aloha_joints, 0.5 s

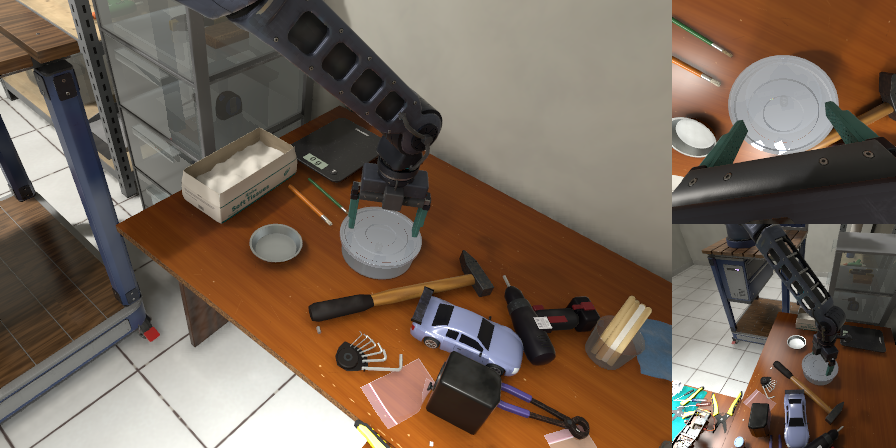R joints -26 79 34 66 -47 49 124, 784 537 74, 0 0 -100, 82 57 0, 108. Camera 1084 -48 692, -41 59 -70, 76 65 10
[-0.458, 1.375, 0.593, 1.144, -0.816, 0.851, 2.160, 0.98]

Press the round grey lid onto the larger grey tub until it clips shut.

[-0.463, 1.419, 0.586, 1.115, -0.829, 0.835, 2.157, 0.98]
